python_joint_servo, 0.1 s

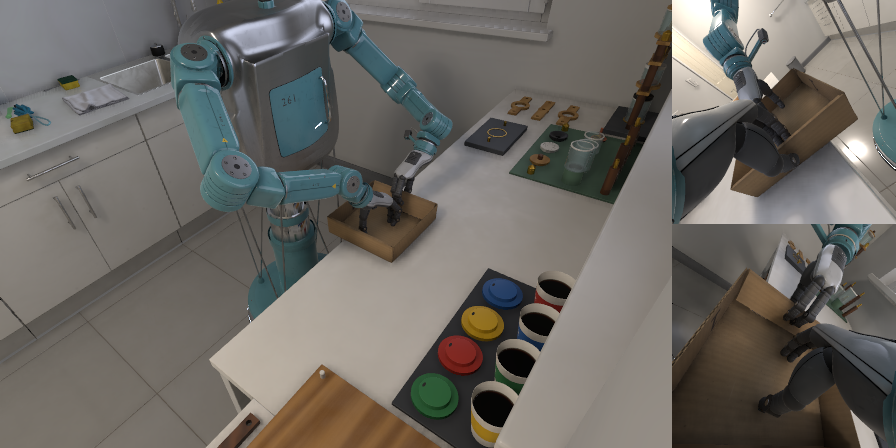R joints 69 32 -103 102 49 -33 16, 397 -26 15, 1 1 -100, 36 93 1, 71, tips 15 2 124, 21 88 125, 5 88 125. L joints 32 35 -45 97 82 -64 -60, 396 97 36, 0 -17 -99, 2 98 -17, 21, tips 15 -30 124, 21 -66 125, 4 -67 124. Torso joints 329. Base. Camera 902 -749 743, -52 57 -63, 77 63 -7
right.servo_j([1.211, 0.555, -1.804, 1.778, 0.863, -0.574, 0.283])
right.gripper.move(0.071)
right.move_thumb(0.015, 0.002, 0.124)
right.move_index(0.021, 0.088, 0.125)
right.move_middle(0.005, 0.088, 0.125)
left.servo_j([0.555, 0.611, -0.784, 1.686, 1.424, -1.117, -1.050])
left.gripper.move(0.021)
left.move_thumb(0.015, -0.030, 0.124)
left.move_index(0.021, -0.066, 0.125)
left.move_middle(0.004, -0.067, 0.124)
torso.move(0.329)
base.move(0.000, 0.000, 0.000)

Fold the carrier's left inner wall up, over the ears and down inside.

right.servo_j([1.193, 0.551, -1.815, 1.751, 0.860, -0.556, 0.272])
right.gripper.move(0.067)
right.move_thumb(0.016, 0.006, 0.124)
right.move_middle(0.004, 0.088, 0.126)
left.servo_j([0.610, 0.590, -0.848, 1.701, 1.293, -1.163, -0.929])
left.gripper.move(0.018)
left.move_thumb(0.015, -0.032, 0.124)
left.move_index(0.021, -0.063, 0.125)
torso.move(0.328)
